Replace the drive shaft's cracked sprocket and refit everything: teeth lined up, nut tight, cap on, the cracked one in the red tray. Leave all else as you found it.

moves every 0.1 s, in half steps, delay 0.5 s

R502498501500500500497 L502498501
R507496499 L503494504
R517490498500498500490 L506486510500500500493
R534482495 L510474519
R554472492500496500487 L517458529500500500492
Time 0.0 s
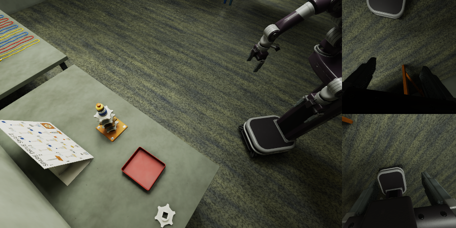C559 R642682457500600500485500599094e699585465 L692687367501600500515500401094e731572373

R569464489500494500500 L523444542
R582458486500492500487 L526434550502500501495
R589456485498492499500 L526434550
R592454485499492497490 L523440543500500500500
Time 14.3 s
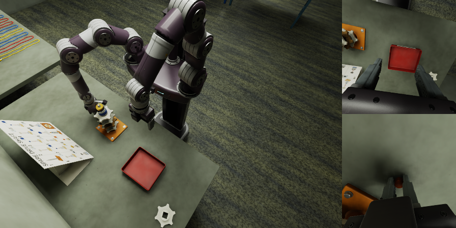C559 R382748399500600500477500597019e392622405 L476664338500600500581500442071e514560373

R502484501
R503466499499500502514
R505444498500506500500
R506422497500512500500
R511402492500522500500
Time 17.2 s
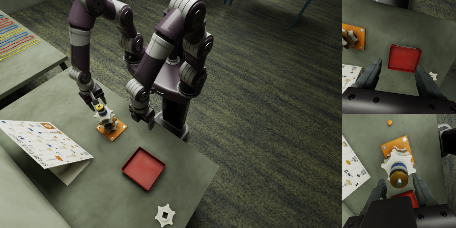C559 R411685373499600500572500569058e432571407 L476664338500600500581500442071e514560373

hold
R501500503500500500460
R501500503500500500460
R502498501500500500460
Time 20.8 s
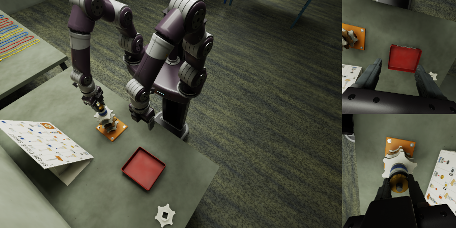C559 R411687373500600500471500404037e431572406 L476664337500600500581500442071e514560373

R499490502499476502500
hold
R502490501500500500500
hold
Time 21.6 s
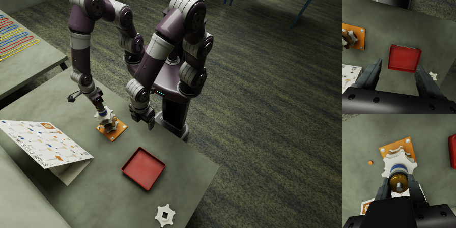C559 R411687373500600500570500429037e431572406 L476664337500600500581500442071e514560373

R501500503500508500500 L501500503498604499500
R501502503500546500500 L499500502500604500500
R501500503500588500500 L500498500500604500500
R501500503500608500500 L502498501499604502500
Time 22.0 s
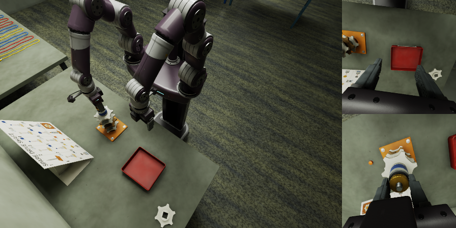C559 R411687373500600500571500429050e431572406 L476664338500600500568500427071e514560373

R502498501500612500500 L503498504497604501500
R504498502500612500500 L503498504498606499500
R502498501502612501500 L502498501498606499500
R501500503502612501500 L502498501500604500500
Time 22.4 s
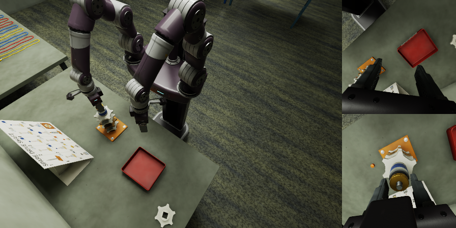C559 R411686373500600500553500415049e431572406 L476664338500600501498501400071e514560373

R502500501500614500500 L502498501500604500500
R502498501500614500500 L502498501499604502500
R501498503500612500500 L502498501497598501500
R501498503499612502500 L506498489493570496500
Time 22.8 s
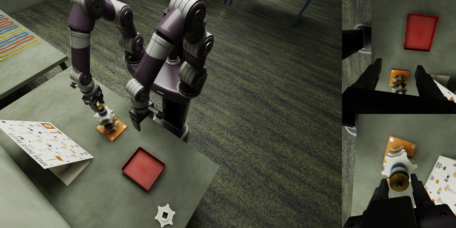C559 R411686373500600500475500403049e431572406 L476664338500600500429500429071e514560373

R501500503500612500500 L510500476488538494500
R502500501500612500500 L514502460484524492500
R502500501500612500500 L514502451479526489500
R502498501500612500500 L516500447477528488500
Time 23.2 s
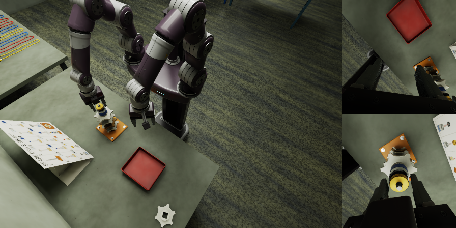C559 R411687373500600500412500453049e431572406 L476664337499600500400499497071e514561373

R502498501500612500500 L515498449477528488500
R501498503500612500500 L512498450477530488500
R501498503500612500500 L508498450477530488500
R502500501500614500500 L504496450479530489500
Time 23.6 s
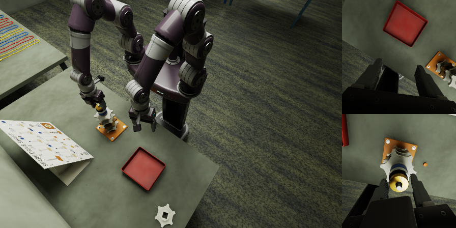C559 R411687373499600500405500533049e431572406 L478665331504600491404506528071e514561372

R502500501500614500500 L501494451479532489500
R502500501500612500500 L500494453480532487500
R501498503499612502500 L496494455481532488500
R501498503499612502500 L494494456480532490500
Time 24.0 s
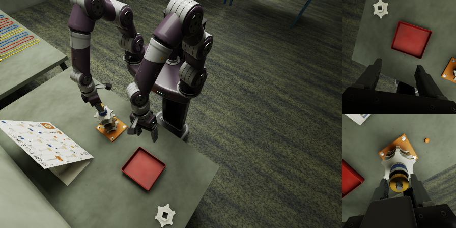C559 R411687373500600500459500591049e431572406 L481665320509596474414520546071e512562370

R502498501500612500500 L492494460482532491500
R502498501500612500500 L488492462483532489500
R501500503500612500500 L487494464483534489500
R501500503500612500500 L484494467485534490500
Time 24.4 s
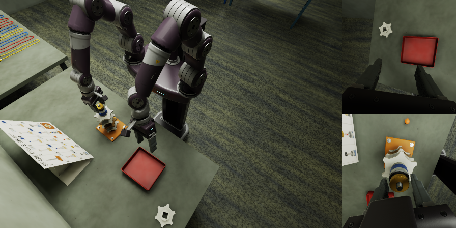C559 R411687373500600500540500592049e431573406 L481664309509591459429535561071e511563368

R502498501500606500460 L483496471486534488500
R502498501499568502460 L479498475488536489500
R502498501499526502460 L473500482490536493500
R501498503500504500490 L466504491494536499500
